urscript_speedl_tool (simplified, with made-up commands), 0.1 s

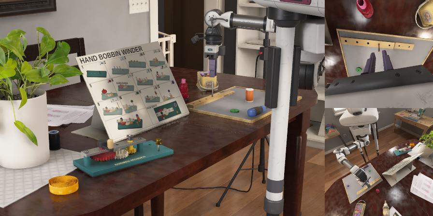R 200 465 2141, -1 100 1, 32 0 95, 20. Base. Camera 583, 0 27 96, 100 1 0

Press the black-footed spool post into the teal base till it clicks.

speedl(in_tool([0.002, -0.002, 0.102, 0.00, 0.00, 0.00]), a=5)
rq_move(208)
set_base([0.000, 0.000, 0.00])
